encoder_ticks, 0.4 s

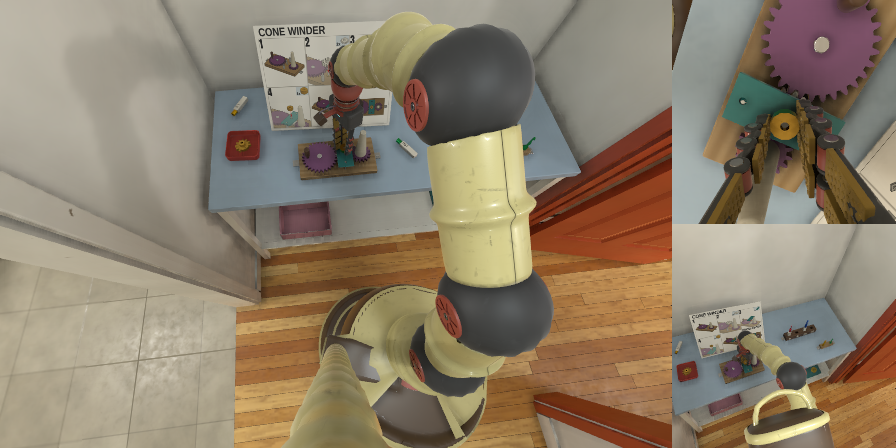R joints -30 19 27 84 0 50 71, 560 307 74, 0 0 -100, 66 75 0, 25. Torso joints 41. Camera 31 208 786, 35 8 -93, 23 -97 0
1707,2269,2350,3003,2050,2616,2857,25,41

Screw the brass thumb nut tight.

1708,2268,2352,3003,2051,2615,3468,0,41
